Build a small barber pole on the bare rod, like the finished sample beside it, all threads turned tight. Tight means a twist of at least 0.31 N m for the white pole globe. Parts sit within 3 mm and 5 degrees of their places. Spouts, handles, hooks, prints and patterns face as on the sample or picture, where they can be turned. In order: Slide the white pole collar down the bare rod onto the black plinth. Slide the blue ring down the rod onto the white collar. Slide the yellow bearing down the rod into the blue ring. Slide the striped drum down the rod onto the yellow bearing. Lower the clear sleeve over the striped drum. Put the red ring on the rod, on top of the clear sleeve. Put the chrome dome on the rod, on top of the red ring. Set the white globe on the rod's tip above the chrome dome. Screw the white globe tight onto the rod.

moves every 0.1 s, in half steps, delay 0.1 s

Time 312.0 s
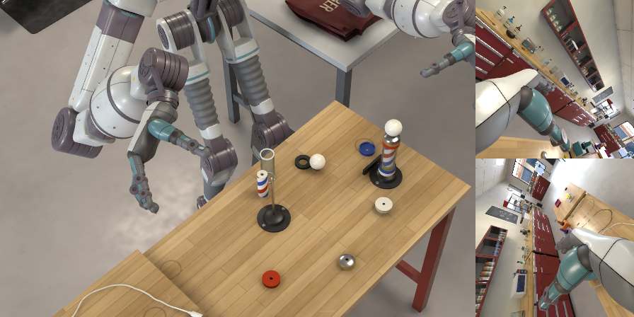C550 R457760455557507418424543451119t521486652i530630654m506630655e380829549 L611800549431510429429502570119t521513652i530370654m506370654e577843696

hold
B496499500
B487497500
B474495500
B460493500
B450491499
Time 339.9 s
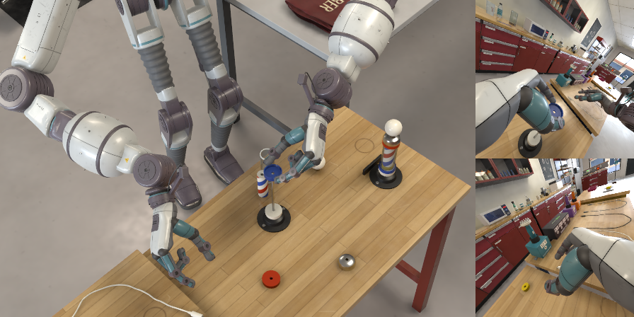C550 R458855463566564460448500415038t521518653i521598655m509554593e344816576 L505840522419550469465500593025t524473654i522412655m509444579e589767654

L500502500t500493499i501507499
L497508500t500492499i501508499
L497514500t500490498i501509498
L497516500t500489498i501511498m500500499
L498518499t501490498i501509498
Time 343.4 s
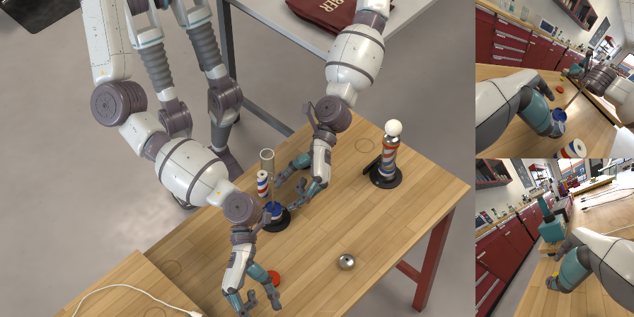C550 R497878444555559441426501433026t521525653i522590655m508554593e404827573 L513870528423551463457500590039t522483654i521402655m509446591e581798665

R501514498 L525442572505474496500e558380516
R500504500500502500500 L519446587506472495500e550388523
R498500499 L512454600508472493500e539414535
L504464606508472493500e529446547
L497478609506472495500e521482559
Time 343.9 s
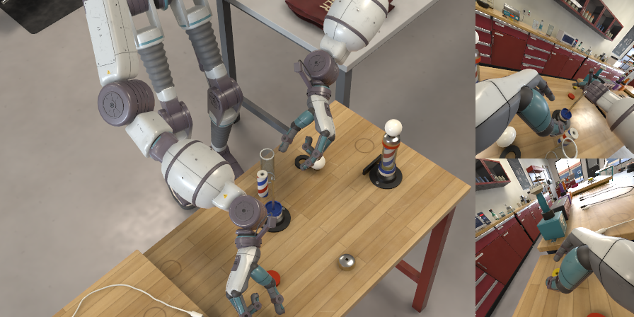C550 R498880444553559439425500434026t521526653i522590655m508554593e409827573 L519856550437556447435499576039t522483654i521402655m509446593e596769672

L492492610506472495500e514510564
L488500612506470495500e508524559
L486506610504470495500e504530548
L487508603504472495500
L486510590505476496500
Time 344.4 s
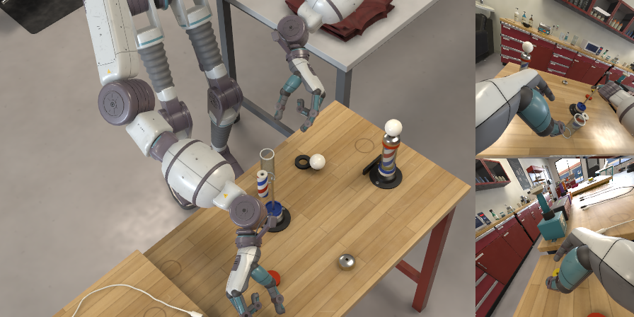C550 R498880444553559439425500434026t521526653i522590655m508554593e409826573 L518854579457562435416499555039t522483654i521402655m509446593e600770688

L489506570504480498500
L492504547501486498500
L495502524501494498500e497510500
hold
L498500499
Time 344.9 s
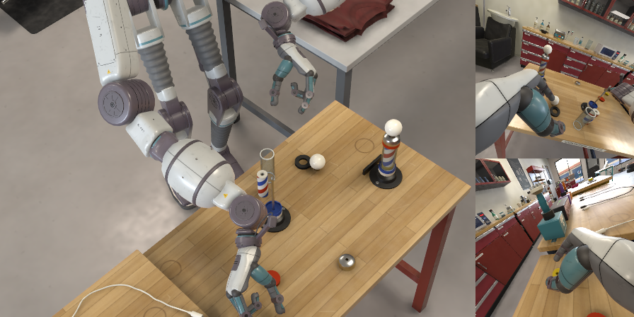C550 R498880444553559439425500434026t521526653i522590655m508554593e409827573 L516855593467564431410500543039t522483654i521402655m509446593e599777693

L498500499500500500500
hold
hold
R500504500
R499510502
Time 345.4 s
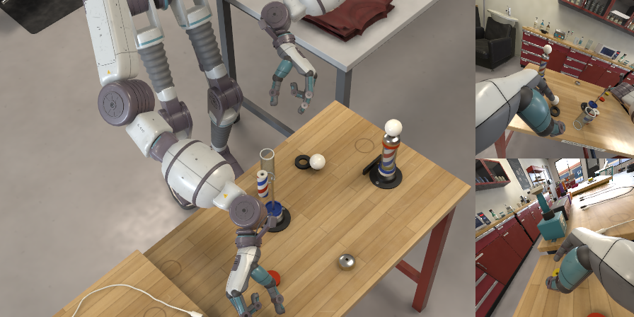C550 R498880444553559439425500434026t521526653i522590655m508554593e409827573 L516855593467564431410500543039t522483654i521402655m509446593e599777693

R499518502
R499526502i500499500
R499524502t500504500i500496500
R499518502t500505500i500495500
R498510499i500495500
